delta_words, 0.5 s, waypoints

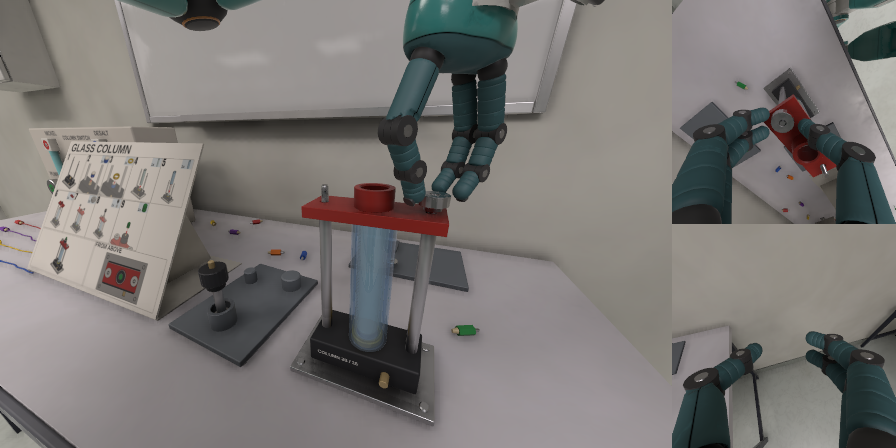R 552 -47 35, 50 53 69, 81 0 -58, 48, tips 0 -33 145, 12 32 146, -12 32 147. L 87 40 205, -1 100 0, -87 -1 -50, 31, tips 0 24 146, 12 -24 147, -12 -24 147. Base. Head 46 21. Camera 1059, 0 36 93, 100 0 0

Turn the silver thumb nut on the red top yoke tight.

R up 1 open 1t500500500i500500500m500500500 L right 2 down 7 near 1 tipaway 1 ccw 67 open 1t500500500i500499500m500500500 B500500500 E499500
